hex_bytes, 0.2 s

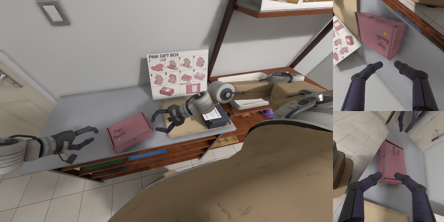R -50 450 274, -80 60 -3, -43 -53 73, 27, tips 0 -22 146, 0 21 147. L -325 454 216, 28 77 58, -55 62 -56, 26, tips 0 21 147, 0 -21 147. Base. Head -32 52. Camera 600, 0 79 62, 100 0 0

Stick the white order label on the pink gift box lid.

807801806800800800C888008008008008008007FC8077F2800800800CCA8008008008008008007CB8D374D800800
